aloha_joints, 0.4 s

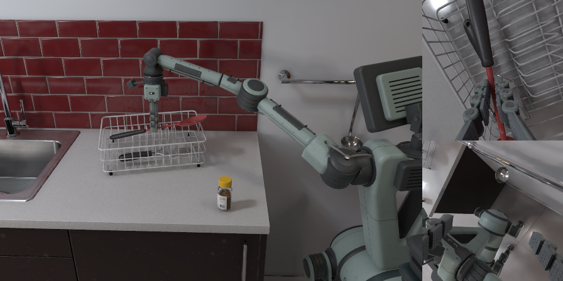R joints 150 66 -90 92 -35 112 -132, 346 -269 358, 14 52 -84, 17 -85 -50, 116. L joints 118 31 80 34 71 103 9, 460 725 145, 0 5 -100, 98 -18 0, 8. Torso joints 294. Camera -880 730 765, 88 -13 -45, -15 -99 0
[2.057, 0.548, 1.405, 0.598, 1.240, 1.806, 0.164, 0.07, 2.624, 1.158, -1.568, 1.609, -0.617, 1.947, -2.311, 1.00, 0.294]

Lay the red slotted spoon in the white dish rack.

[1.951, 0.549, 1.469, 0.662, 1.281, 1.714, 0.137, 0.00, 2.624, 1.159, -1.568, 1.609, -0.617, 1.948, -2.311, 1.00, 0.294]
